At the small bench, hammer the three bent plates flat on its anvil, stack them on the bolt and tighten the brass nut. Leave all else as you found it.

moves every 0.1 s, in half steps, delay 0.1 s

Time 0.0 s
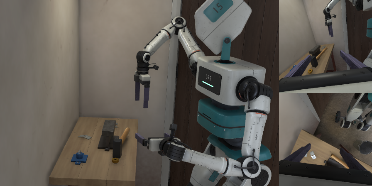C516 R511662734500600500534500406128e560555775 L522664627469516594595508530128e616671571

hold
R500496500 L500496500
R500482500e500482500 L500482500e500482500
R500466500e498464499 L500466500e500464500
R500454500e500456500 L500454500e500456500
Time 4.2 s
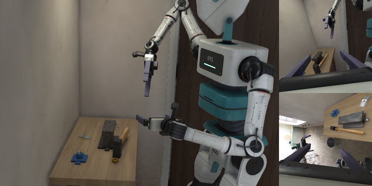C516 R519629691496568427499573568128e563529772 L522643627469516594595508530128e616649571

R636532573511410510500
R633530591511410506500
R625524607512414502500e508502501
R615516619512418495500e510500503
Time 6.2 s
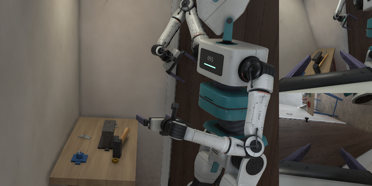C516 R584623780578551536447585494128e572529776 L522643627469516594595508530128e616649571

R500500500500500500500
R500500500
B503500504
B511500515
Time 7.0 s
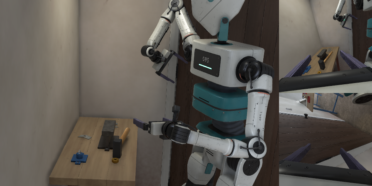C516 R563623771574551544448585488128e555529768 L518642613459516590591508541128e617649568

B550503569
B549503569
R500500500 B546503565
B541502557
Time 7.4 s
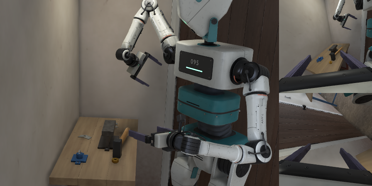C516 R519623744562551560453585477128e509529736 L513643579439516578579508560128e620649558

B533502547
B524501533
L501498503 B512500518
R504500506 L499498504 B503500500
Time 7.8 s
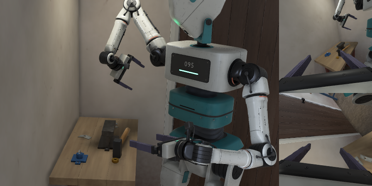C516 R502623728555551566455585472128e494529720 L513643564431516571573508568128e622649554

B499500481
B499500462
L497500501 B500500449
R500500500 B500500443
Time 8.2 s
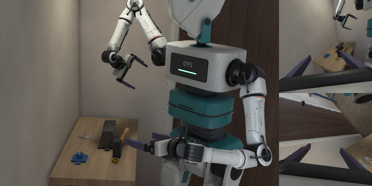C516 R511623736561551561453585476128e501529728 L505643571439516577579508561128e613649551

R502500501 B500500445
L500500500 B501500455
B501500472
B500500490
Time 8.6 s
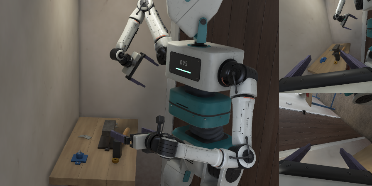C516 R524623745569551551450585483128e513529738 L495643583450516585587508549128e599649548

R499500497 L503500497
hold
R498500499
hold
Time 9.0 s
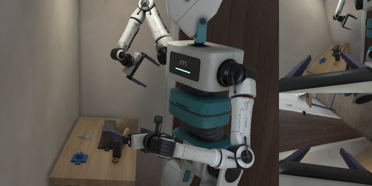C516 R524623745569551552450585483128e513529738 L495643583450516585586508550128e599649548

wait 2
R500502500
R498506499497498501500
R495514496494496500500e500516519
R492524491489496501500e500530532
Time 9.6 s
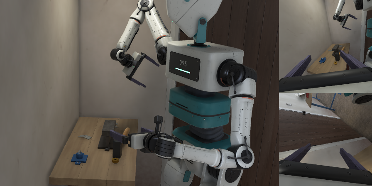C516 R524624745568552552450584481128e513530740 L495643583450516585586508550128e599649548

R489532490487494502500e499538537
R484540484484490503500e497548543
R480548477480488504500e494560546
R474554471477486505500e493572548
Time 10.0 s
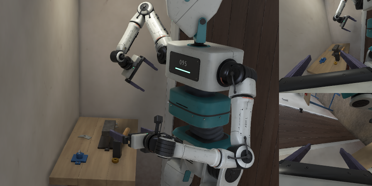C516 R521632742564558549450581469128e512541750 L495643583450516585586508550128e599649548

R466556462477482507500e486582544
R461560452474480509500e480590538
R456560442474478510500e474596529
R449556431473476512500e469598519
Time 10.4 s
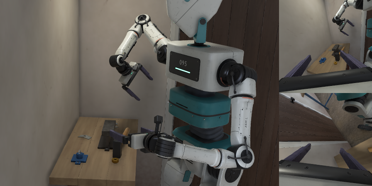C516 R513645732555571545452571448128e507561758 L495642583450516585586508550128e599649548

R445550422474476515500e461598504
R442544412473476519500e457594490
R441534408473474519500e457586484
R443524404475474519500e456582473
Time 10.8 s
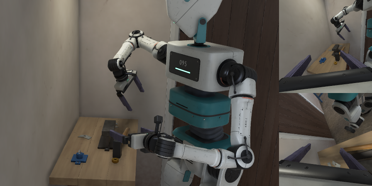C516 R501655714537585538457552427128e498582757 L495642583450516585586508550128e599649548

R445516403477476520500e451570463
R450506406479478520500
R455498412481480521500
R462494421484484518500
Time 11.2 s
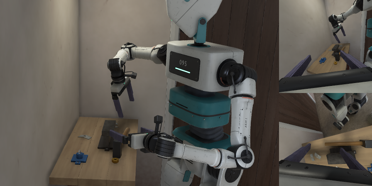C516 R489658693518594528465533412128e488596747 L495643583450516585586508550128e599649548

R468492431487486515500
R476490444487488513500e476518465
R484492459491492510500e483508476
R491494474494494506500e490504486
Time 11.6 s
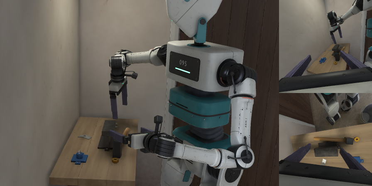C516 R483656679505598520472520406128e482601739 L495643583450516585586508550128e599649548

R495498488e496500494
R499500497
hold
hold
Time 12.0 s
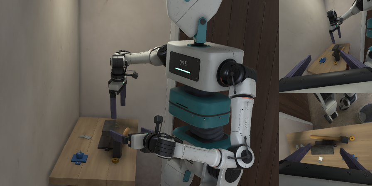C516 R482655677503598518473518405128e481601738 L495643583450516585586508550128e599649548

hold
Le509488480
Le515474461
Le516468457
Le514470463
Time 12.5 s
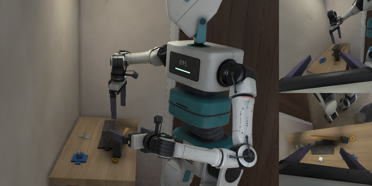C516 R482655677503598518473518405128e481601739 L495643583450516585586508550128e602645541

hold
hold
hold
R500510466496496513460e483508474 L498506514510498489460
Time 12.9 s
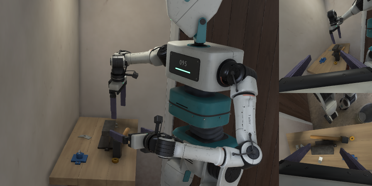C516 R482655677503598518473518405128e481601739 L495643583450516585586508550128e603643539

R498520434493490527460e465516445 L493512527518496476460
R498524422492488531460e459516430 L492516531522494471460
R498522422490490530460e463512425 L492516531522494471500
R500520422490488530464e465510419 L492516531522494471460
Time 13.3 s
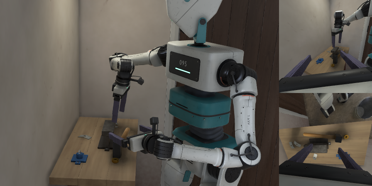C516 R482660663483598513477509403090e473604724 L494645588449513585584486552115e602645541

R500524427491488529500e469506419 L492514531522496471460
R500546454494494519500e482504450 L492514531522496471472
R499568485 L492514531522496471500
R499578502 L493516534522496471500
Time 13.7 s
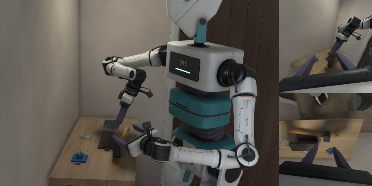C516 R482668650466594507482500402064e470607712 L492648595449509586577460550071e601647544

R501574503 L492516531522496471500
R502544501 L493516529522496471500
R502514501 L492514531522496471500
L494514532521498473500
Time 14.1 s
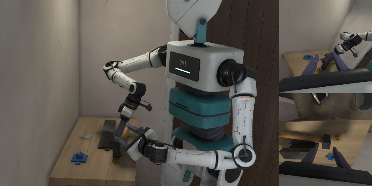C516 R482680651466594506482500402064e472611714 L490652602448506585564436543060e600649547

L494516532521498473500
L492516531522498471500
L492514531522498471500
L492514531522498471500
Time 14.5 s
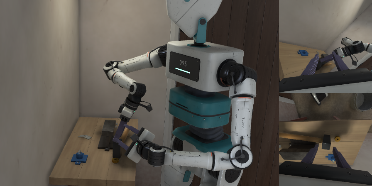C516 R482680651466594506482500402064e472611714 L489655609448502585547418531060e599651550

L493520529521500473500
L496548518513500485500
L498570506504500495500
L502550501
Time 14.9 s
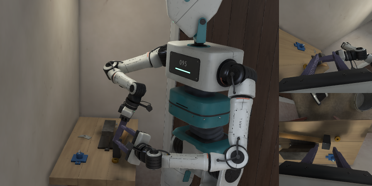C516 R482680651466594506482500402064e472611714 L488663614448499585534408520060e597653555

L501516498
hold
L500500500
R498506499
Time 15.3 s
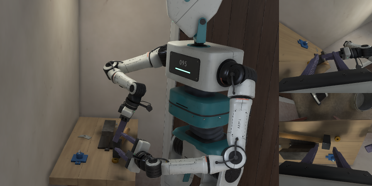C516 R482680651466594506482500402064e472611714 L488667614448500585534408520060e597653556

R499530497500498500500 L500500500
R501550498
R503538499
hold
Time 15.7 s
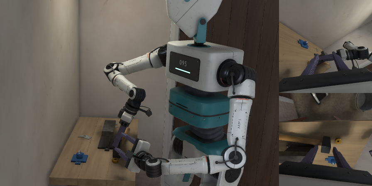C516 R482688651466594506483500401064e473614714 L488668614448500585534408520060e597653556

hold
R500500500500500500462
hold
hold
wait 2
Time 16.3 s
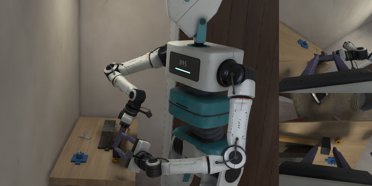C516 R482688651466594506483500401052e473614713 L488667614448500585534408520060e597653555

hold
hold
hold
R500454500
R499408502500504500500
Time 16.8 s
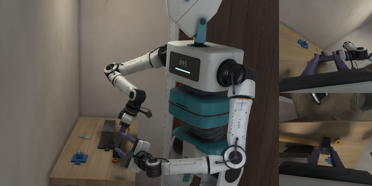C516 R483688651467594506483501401038e472613714 L487668614448500585534408520060e597653555

R489384501497516501500
R487384508497528501500e477438499
R467406523497534501500e482418515
R448434538495536503500e501432549
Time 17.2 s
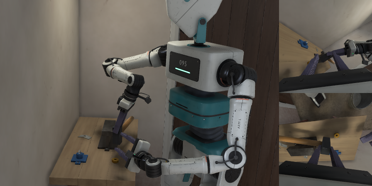C516 R480665652470595510468500405038e469600715 L487667614448500585534408520060e597653555

R434460550495536503500e518458567
R428476555497536501500e524470564
R428486555498538499500
R428490555498538499500
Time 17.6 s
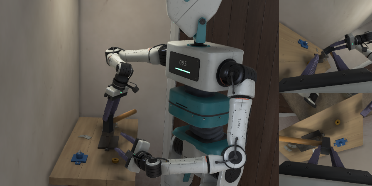C516 R466659664474595515443497418038e474593730 L487668614448500585534408520060e597653556

R430490553498536499500
R440492548498536499500
R462492532500538500500
R483490513500538500500
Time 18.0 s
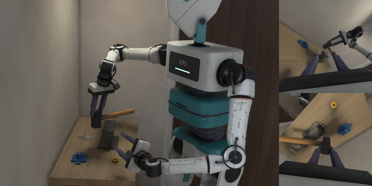C516 R451659675480596519422496438038e477591736 L487668614448500585534408520060e597653556

R497490503498536499500
R502492501498536499500
R504492499498536499500
R503492499497536501500
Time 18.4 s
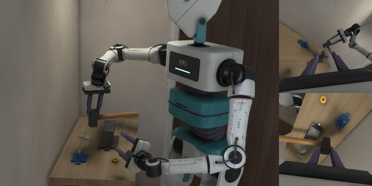C516 R450659676487597523407496462038e476592734 L487668614448500585534408520060e597653556

R504492499497536501500
R504492499498534499500
R503490499498534499500
R504492499497536501500
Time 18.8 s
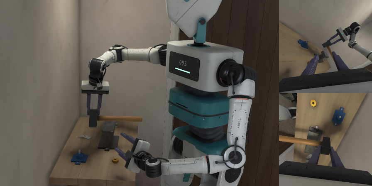C516 R451659676492597523401495486038e476593733 L487668614448500585534408520060e597653556

R504494499497536503500
R504494499497536501500
R504494499497536501500e499492502
R503496497497536503500
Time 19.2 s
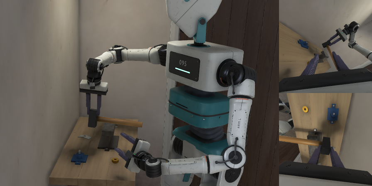C516 R451660676498597522402494518038e475593733 L487668614448500585534408520060e597653556

R503496499497538503500
R503498499497536501500
R504500499497536501500
R505498497497536501500 L498500506
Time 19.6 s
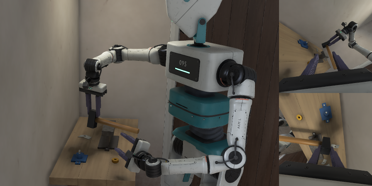C516 R452661676502598520411493545038e476593733 L487668614448500585534408520060e597654555

R503498497496536501500 L478500537
R501498496496536501500 L455500574
R503498499496536501500 L446498590
R503496499494536498500 L448500590
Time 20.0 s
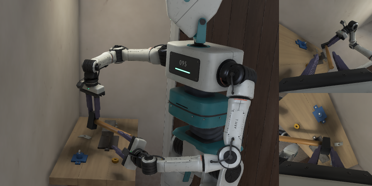C516 R452663675507598516427494568038e477594734 L481668625448500586534408520060e588655562

R503494499490536497500 L448500590498498499500
R501492498490532497500 L452500583
R500492500494520498500 L471498550
L493500517
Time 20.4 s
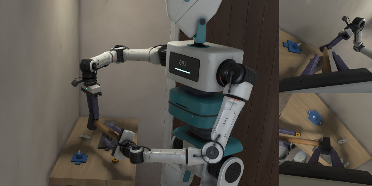C516 R452663676512599509445499584038e478593737 L470668642448500585534408521060e578655570

hold
hold
hold
hold
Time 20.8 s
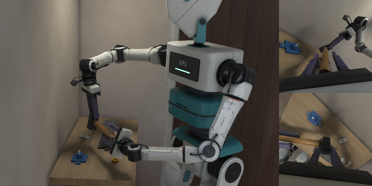C516 R452663675512599508448500585038e478593737 L469668644447501585533408521060e577655572

R503490499
L501498496
R503490499497500501500
hold
L502498501
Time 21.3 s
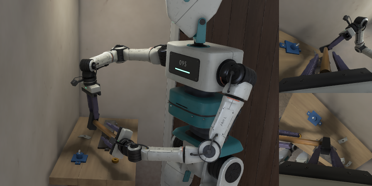C516 R453663675512599507448500585038e479593737 L469668644447501585533408521060e577655571

hold
L501500504
L496500511
L496498511499500502460
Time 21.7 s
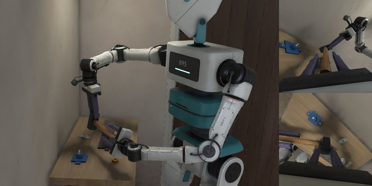C516 R453663675512599507448500585038e479593737 L469668645447500585533408521060e577655572

L498498506499500502460
L500500500500500500460
hold
L502498501500500500460
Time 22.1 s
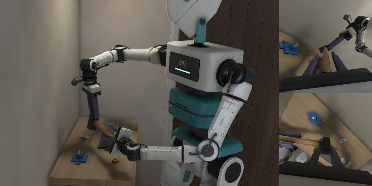C516 R453663675512599507448500585038e479593737 L468668646447500585534408521032e576654573

L502500501500500500468
L502500501500500500500
hold
hold
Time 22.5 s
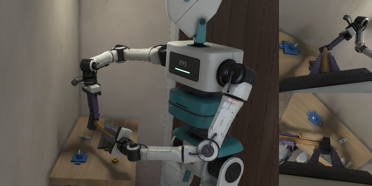C516 R453663675512599507447500585038e479593737 L468667646448500585534408521025e576655573

hold
R500498500500500500522
hold
L500498500
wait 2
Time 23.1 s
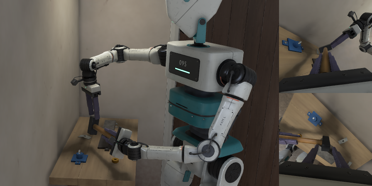C516 R452663675512599507447500585060e479593737 L468671645447509584529409528025e576653569

hold
R501480503500500500526
R498440506
R488426524495494503500
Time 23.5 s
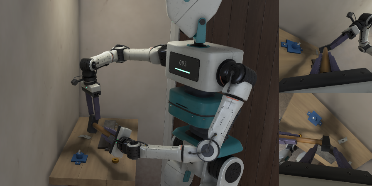C516 R452659676512599507447500585086e479592738 L468669645447506585531408526025e576654570

R473446550487482506500
R463470570482476509500
R459488577482474511500
R459504577483474513500
